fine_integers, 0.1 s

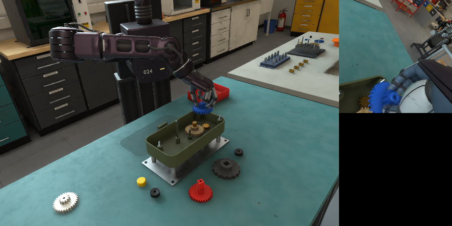R 445 45 156, 0 0 -100, 55 84 0, 19, tips 13 23 104, 20 55 105, 5 56 105, -8 33 50, -18 33 45. Camera 1030 -274 518, -81 29 -51, 37 93 -6
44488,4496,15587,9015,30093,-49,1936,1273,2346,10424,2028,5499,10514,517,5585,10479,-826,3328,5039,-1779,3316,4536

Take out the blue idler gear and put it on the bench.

42023,10751,13613,9024,30096,-17,472,1372,3545,10124,1915,4925,10347,517,4997,10282,-829,3334,4894,-1777,3366,4358
